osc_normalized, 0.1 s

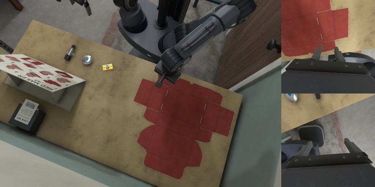R 266 -347 160, 0 0 -100, 0 -100 0, 110. L 332 248 151, 0 1 -100, -1 -100 -1, 43. Base. Camera 657 331 1049, -21 -15 -97, -59 81 1

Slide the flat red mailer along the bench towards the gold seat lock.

[0.004, 0.000, -0.002, 0.000, 0.000, 0.000, -1.00, 0.002, -0.001, 0.000, 0.000, 0.000, 0.000, 0.21, -0.106, 0.114, 0.050]
